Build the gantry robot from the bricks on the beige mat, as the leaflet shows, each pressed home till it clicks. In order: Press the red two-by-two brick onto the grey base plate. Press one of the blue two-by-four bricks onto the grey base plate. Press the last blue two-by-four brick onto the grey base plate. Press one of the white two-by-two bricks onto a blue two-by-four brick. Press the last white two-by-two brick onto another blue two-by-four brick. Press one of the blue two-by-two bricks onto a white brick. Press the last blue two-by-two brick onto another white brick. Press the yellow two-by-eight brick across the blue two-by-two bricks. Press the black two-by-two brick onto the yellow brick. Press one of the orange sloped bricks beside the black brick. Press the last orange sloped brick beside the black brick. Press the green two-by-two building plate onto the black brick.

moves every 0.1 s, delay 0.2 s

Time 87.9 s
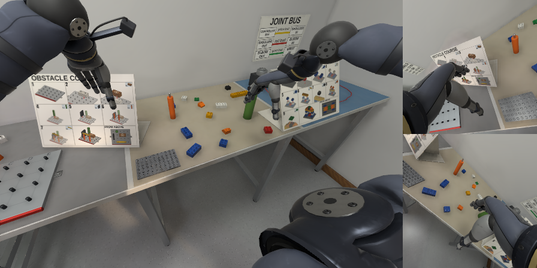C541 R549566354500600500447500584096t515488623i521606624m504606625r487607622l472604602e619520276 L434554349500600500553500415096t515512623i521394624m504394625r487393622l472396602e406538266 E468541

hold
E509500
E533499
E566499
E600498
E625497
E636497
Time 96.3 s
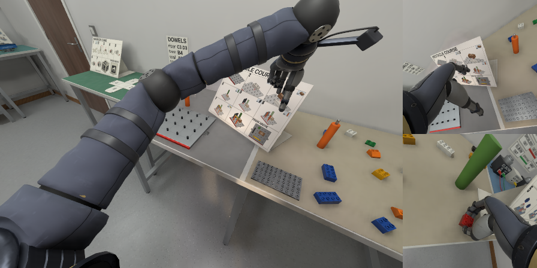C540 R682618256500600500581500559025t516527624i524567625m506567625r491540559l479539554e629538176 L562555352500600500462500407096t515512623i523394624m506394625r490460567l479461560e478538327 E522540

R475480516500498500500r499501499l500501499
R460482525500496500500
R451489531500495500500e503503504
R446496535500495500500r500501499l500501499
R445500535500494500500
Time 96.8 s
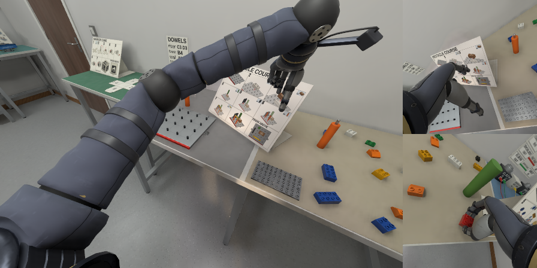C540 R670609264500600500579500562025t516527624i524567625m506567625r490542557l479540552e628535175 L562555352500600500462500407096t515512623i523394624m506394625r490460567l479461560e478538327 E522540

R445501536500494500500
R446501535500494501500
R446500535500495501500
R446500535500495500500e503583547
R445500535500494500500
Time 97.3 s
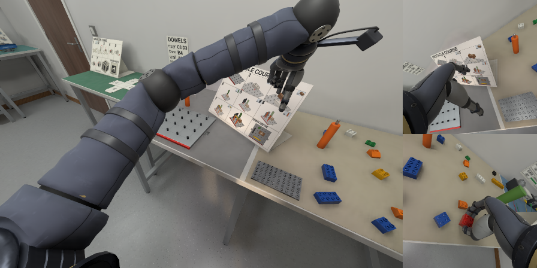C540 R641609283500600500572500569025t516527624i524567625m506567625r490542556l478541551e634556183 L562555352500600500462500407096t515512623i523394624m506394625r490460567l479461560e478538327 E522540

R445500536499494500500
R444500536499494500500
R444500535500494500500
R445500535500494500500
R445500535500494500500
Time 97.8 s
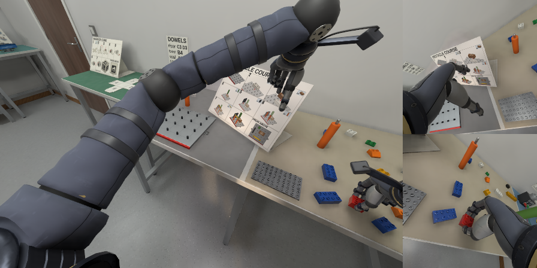C540 R612609301500600500564500576025t516527624i524567625m506567625r490542556l478541551e632589212 L562555352500600500462500407096t515512623i523394624m506394625r490460567l479461560e478538327 E522540

R445500535500494500500
R446500535500494500500
R450500532500495500500e472503546
R457500527501496500500e475500537
R468500520501497500500e480500527
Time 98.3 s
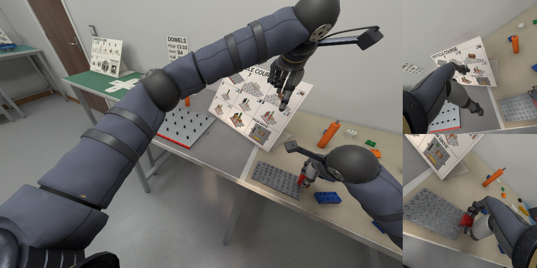C540 R583609320500600500556500583025t516527624i524567625m506567625r490542556l478541551e619598244 L562555352500600500462500407096t515512623i523394624m506394625r490460567l479461560e478538327 E522540

R479501513e486500517
R489500507
hold
R499500500
hold
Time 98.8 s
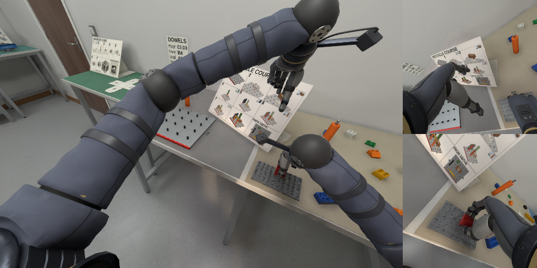C540 R570610328500600500553500585025t516527624i524567625m506567625r490542556l478541551e609598257 L562555352500600500462500407096t515512623i523394624m506394625r490460567l479461560e478538327 E522540

hold
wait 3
R500505499500498502500
R500510499501497503500
R501513498501497502500
R501512499501498501500t502535485i497481493m500483493r500501500
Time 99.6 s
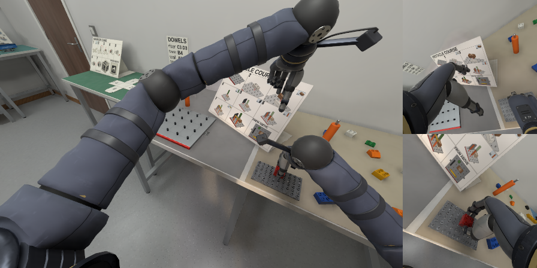C540 R570611328498600500552500586025t516527624i524567625m506567625r490542556l478541551e609599256 L562555352500600500462500407096t515512623i523394624m506394625r490460567l479461560e478538327 E522540

R500509500
R499506500
R500505500
R500506500
R500508500500500500500
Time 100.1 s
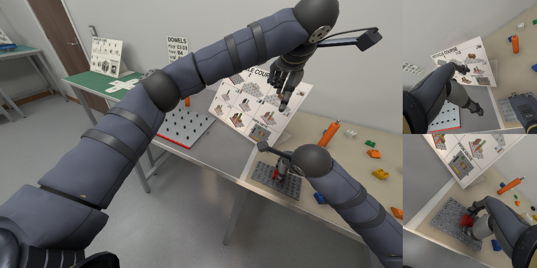C540 R570616328497600502550500587025t514527624i523567625m507567625r490543556l478541551e610602252 L562555352500600500462500407096t515512623i523394624m506394625r490460567l479461560e478538327 E522540

R500510499
Rt505536485
hold
hold
R500512500
R500514500497500500500
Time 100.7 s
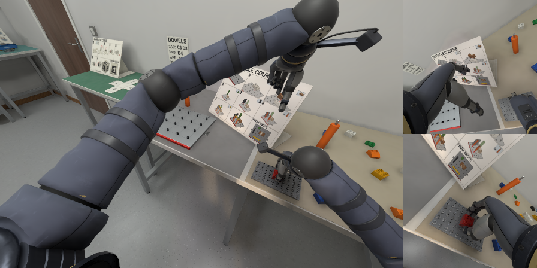C540 R570616328497600503550499587025t515527624i523567625m507567625r490543556l478541551e610603252 L562555352500600500462500407096t515512623i523394624m506394625r490460567l479461560e479539328 E522540

hold
hold
hold
R500507500t503528490i499486496m499486495
R500503500t501510498i500495499m500495499
R500502500t500499500i500501500m500501500
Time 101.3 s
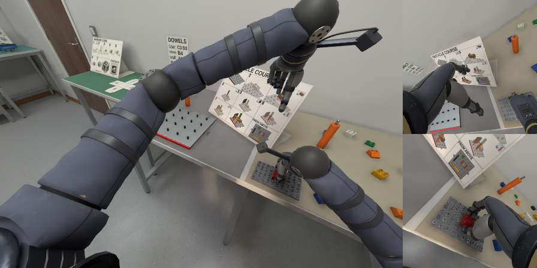C540 R570617328497600502550500587025t515527624i523567625m506567625r490543556l478541551e610603252 L562555352500600500462500407096t515512623i523394624m506394625r490460567l479461560e479539328 E522540

R500500500t500498500i499502500m500502500
R499499499t500498500i499503500m500503500
R499498499t500497500i500504500m500504500
R500497500t500491500i500509500m500510500r500498503l500500503
R500497500t500492500m500507500r500499503l500499503
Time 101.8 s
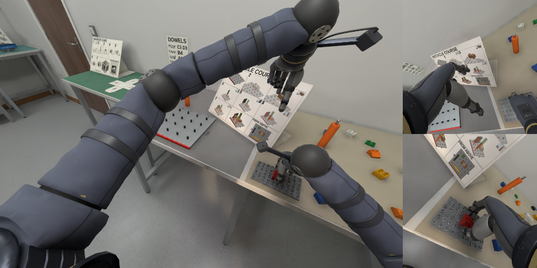C540 R570617328497600501550501587031t515524624i523570625m506569625r490543556l478541551e610602252 L562555352500600500462500407096t515512623i523394624m506394625r490460567l479461560e478538327 E522540

R500498500t500495500i500504500r500498507l501498506
Rr500500504l500499503
Rr500500504l500500503
Rr500500502l500500502
R500499500
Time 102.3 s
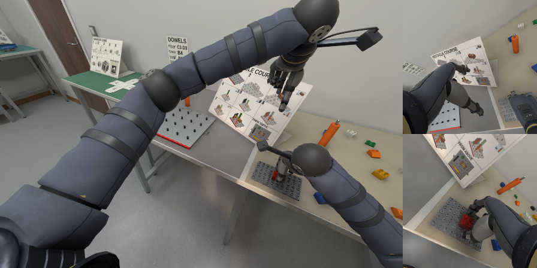C540 R570616328497600501550501587047t515516624i523578625m506577625r490541562l479540556e610602253 L562555352500600500462500407096t515512623i523394624m506394625r490460567l479461560e478538327 E522540

R501493500r500500502
R505486500500499500500t500496500i500505500m500505500r500499502l500500501
R521481502500498500500t500487500i500513500m500513500
R539480504500498499500t500483500i500517500m500517500
R554485506500497499500
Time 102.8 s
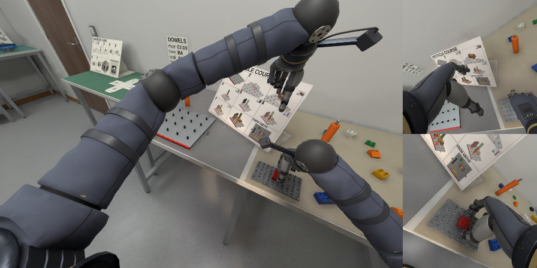C540 R572612328497600501549501587051t515514624i523580625m506580625r490541566l478539559e610601253 L562555352500600500462500407096t515512623i523394624m506394625r490460567l479461560e478538327 E522540

R562492507500496499500e526485475
R565497507500495499500e525485473
R563499506500495499500
R555499505500496499500
R545499505501497499500
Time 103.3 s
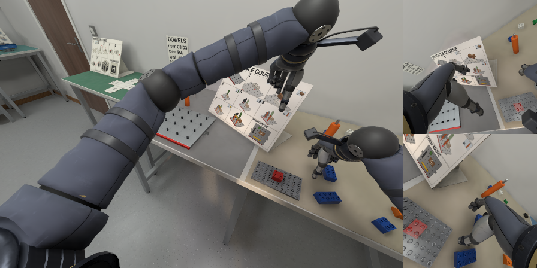C540 R602606331499600500542501591082t515498624i523595625m506595625r490540566l478540559e622593244 L562555352500600500462500407096t515512623i523394624m506394625r490460567l479461560e478538327 E522540

R532499504
R520500502
R508500501
R502500500
hold
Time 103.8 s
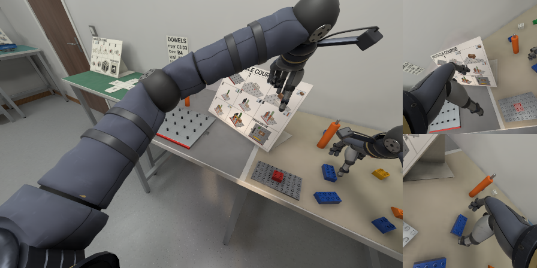C540 R620606333499600500539500592082t515498624i523595625m506595625r490540566l478540559e626589238 L562555352500600500462500407096t515512623i523394624m506394625r490460567l479461560e478538327 E522540

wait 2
R499507499
R499515499499500499500t500505500i500496500m500496500
R499522499t500510501i500495501m500495500r500500499l501500500
R499525499t500504500i500497500m500497500r499500500l501499501
R499520499
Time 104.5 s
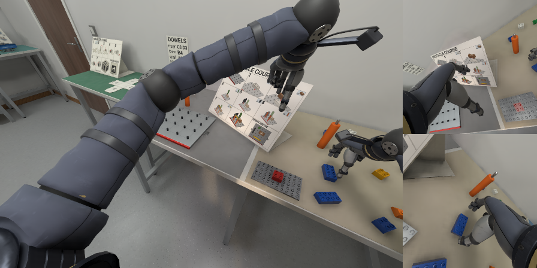C540 R620610333500600500539500592078t515500624i523593625m506593625r490540566l478540559e626591237 L562555352500600500462500407096t515512623i523394624m506394625r490460567l479461560e478538327 E522540

R500513500
R500506500
Rr501500500
hold
Rt500505500i500495500m500496500
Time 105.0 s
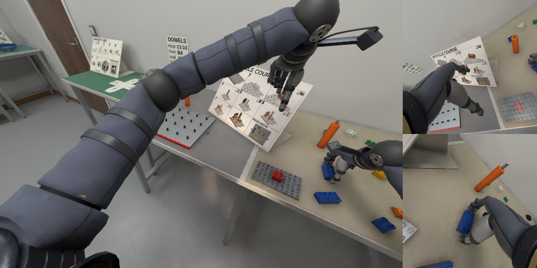C540 R620618333500600500539500592073t515503624i523591625m506591625r489540566l479539560e625594235 L562555352500600500462500407096t515512623i523394624m506394625r490460567l479461560e478538327 E522540

Rt500506500m500495500
Rt500506500i500495500m500495500
Rt500505500i500495500m500495500
Rt500505500i500495500m500495500
Rt500500501i501500500m500495500
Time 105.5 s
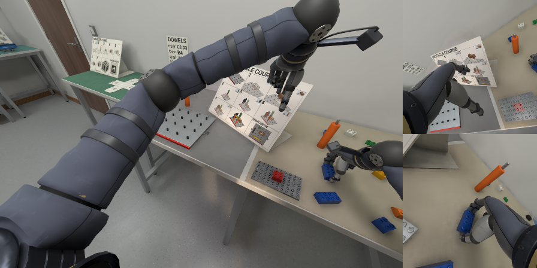C540 R620618333500600500539500592063t515509624i523586625m506586625r491540566l479539560e625594235 L562555352500600500462500407096t515512623i523394624m506394625r490460567l479461560e478538327 E522540

Rt501514499i500494500m500495499r500500499l500501499
Rt502530495i499487499m500489498r500500497l500500497
Rt503542490i498480498m499483496l501500497
Rt503539491m499482496r500500497l501500497
Rt503540490i499478497m499479496r500500497l501501497
hold
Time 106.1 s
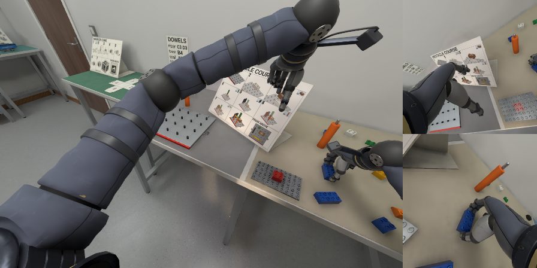C540 R620618333500600500539500592058t515512624i523584625m506584625r491540564l479539558e625594235 L562555352500600500462500407096t515512623i523394624m506394625r490460567l479461560e478538327 E522540

Rm500480495r499500497l500500498
R500499500t503540489r499500497l500500498 L499500500
R499493500 L492501500
R495485502r500501497l500501498 L483503500
R480478507500501500500 L466506501e464499510
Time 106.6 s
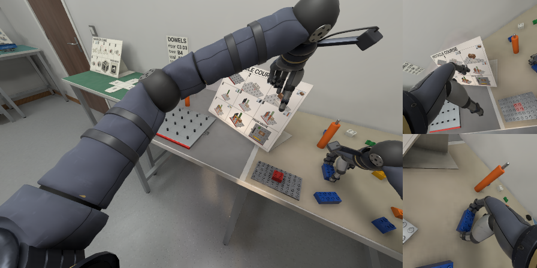C540 R620618333500600500539500592057t515511625i524583625m507584625r490540560l479540554e625594235 L562555352500600500462500407096t515512623i523394624m506394625r490460567l479461560e478538327 E522540

R464475512500502500500 L451508502e449499511
R449479516500503500500r500501499l500501499 L439510502
R441486518500504500500 L435511502
R438493515500505500500e475500538 L434512502
R437496509500505500500r500502499 L435512501
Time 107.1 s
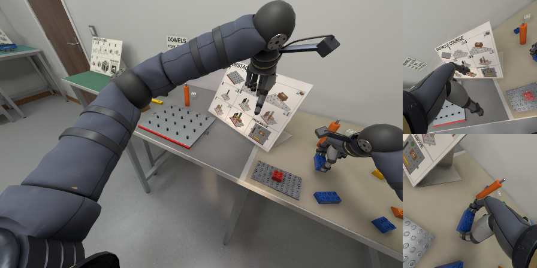C540 R607607337500600500542500591057t515511624i524584625m507584625r490541557l479541552e621592245 L543558353500600501462501407096t515512623i523394624m506394625r490460567l479461560e458540332 E522540

R437500499500505500500 L434511501
R438503491500505500500 L434511501e436512484
R447506485499504500500 L434511501
R458506484499503500500 L434512501
R472505487 L435512501
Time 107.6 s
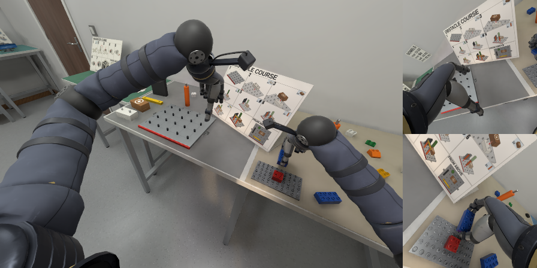C540 R574606340500600500550500587057t515511624i524584625m507584625r490543556l478541551e607595262 L508564353500600501462501407096t515512623i523394624m506394625r490460567l479461560e424549329 E522540

R483503491 L437511501
R493501495500500500500 L444510501
L453508501
R501500500 L468506500
L481503500
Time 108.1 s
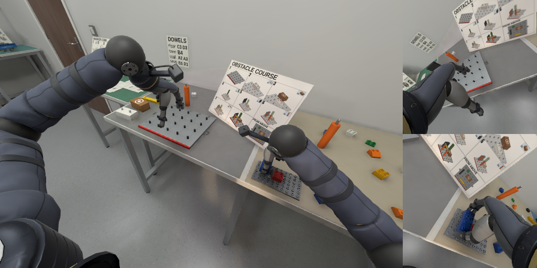C540 R560608334500600500553500585057t515511624i524584625m507584625r490543556l478541551e601598266 L474571354500600500462500407096t515512623i523394624m506394625r490460567l479461560e394555311 E522540

L492501501
hold
L500500500
hold
R500500500
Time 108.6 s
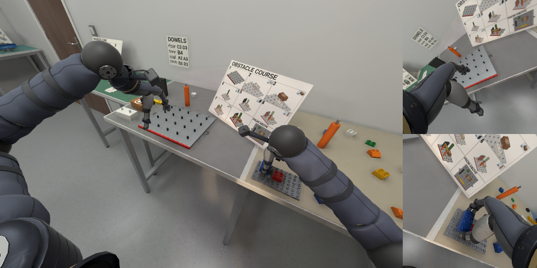C540 R560608334500600500553500585057t515511624i524584625m507584625r490543556l478541551e600598266 L464572354500600500462500407096t515512623i523394624m506394625r490460567l479461560e387556302 E522540

L500500500
R500501500
R500506500
R500512500500500501500
R501515499
R501513499
R500509500
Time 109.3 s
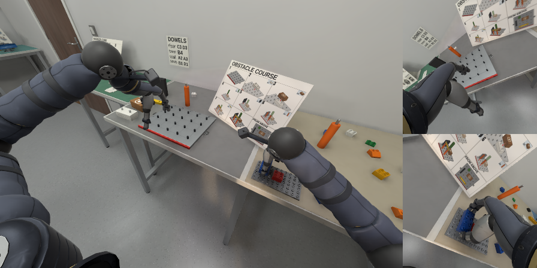C540 R560611334500600500553500585057t515511624i524584625m507584625r490543556l478541551e600599265 L464572354500600500462500407096t515512623i523394624m506394625r490460567l479461560e387556303 E522540

R499506500
R499505500
R500506500
R500508500
R500510500
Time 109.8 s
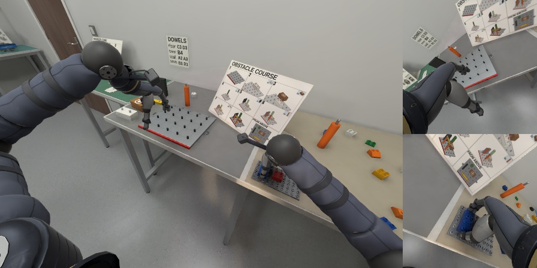C540 R560615334500600500553500585057t515511624i524584625m507584625r490543556l478541551e601601263 L464572354500600500462500407096t515512623i523394624m506394625r490460567l479461560e387556303 E522540

R500513500
R500514500
R500514499
R500513499
hold
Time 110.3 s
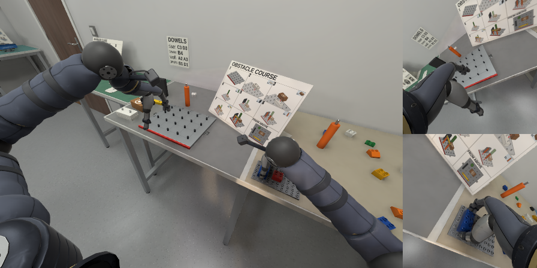C540 R560616335500600501553499585057t515511624i524583625m506583625r490543556l478541551e601602263 L465572354500600500462500407096t515512623i523394624m506394625r490460567l479461560e387556303 E522540

hold
R500509500498500500500t501521497i499490499m500490498e501499499
R500505500t500500501i500499500m500499500
R500503500t500499500i500501500m500501500
R500501500t500498500i500503500m500503500
R499498500t500498499i500504500m500504500
